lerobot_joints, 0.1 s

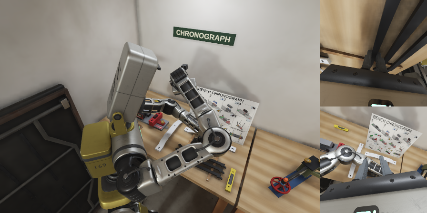R joints 110 4 -67 95 -99 86 22, 398 137 425, 47 45 -76, 87 -37 32, 33. L joints 72 9 -93 68 81 -100 16, 430 65 18, -26 27 -93, -72 -70 0, 13. Torso joints 432. Base. Camera 63 -502 886, 22 76 -61, 96 -28 -1
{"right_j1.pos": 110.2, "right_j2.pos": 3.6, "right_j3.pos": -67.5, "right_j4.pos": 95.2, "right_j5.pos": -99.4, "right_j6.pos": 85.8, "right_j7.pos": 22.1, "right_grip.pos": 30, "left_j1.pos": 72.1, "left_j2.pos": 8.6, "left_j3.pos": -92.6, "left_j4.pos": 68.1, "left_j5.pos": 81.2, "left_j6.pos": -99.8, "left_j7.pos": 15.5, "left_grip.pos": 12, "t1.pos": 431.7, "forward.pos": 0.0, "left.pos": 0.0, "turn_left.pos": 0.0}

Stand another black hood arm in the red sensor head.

{"right_j1.pos": 110.2, "right_j2.pos": 3.6, "right_j3.pos": -67.5, "right_j4.pos": 95.2, "right_j5.pos": -99.4, "right_j6.pos": 85.8, "right_j7.pos": 22.1, "right_grip.pos": 30, "left_j1.pos": 72.7, "left_j2.pos": 9.0, "left_j3.pos": -92.1, "left_j4.pos": 68.9, "left_j5.pos": 81.7, "left_j6.pos": -100.7, "left_j7.pos": 16.0, "left_grip.pos": 0, "t1.pos": 431.8, "forward.pos": 0.0, "left.pos": 0.0, "turn_left.pos": 0.0}
